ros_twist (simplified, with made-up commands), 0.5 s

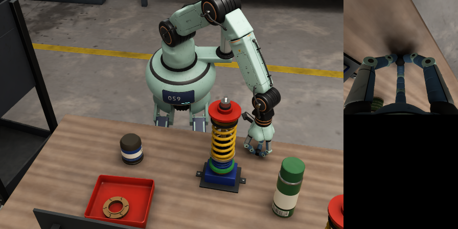R 361 329 16, -1 0 -100, -17 99 0, 15, tips 0 -17 145, 12 7 144, -13 8 144. Base. Camera 1410 129 1097, -75 -9 -65, -8 100 -4

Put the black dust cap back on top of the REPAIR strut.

twist: {linear: {x: 0.000, y: 0.000, z: 0.002}, angular: {x: 0.00, y: 0.00, z: 0.00}}
gripper: {position: 0.015}
thumb: {thumb_x: 0.000, thumb_y: 0.005, thumb_z: -0.004}
index: {index_x: -0.004, index_y: -0.002, index_z: -0.004}
middle: {middle_x: 0.005, middle_y: -0.003, middle_z: -0.006}
cmd_vel: {linear: {x: 0.000, y: 0.000}, angular: {z: 0.000}}
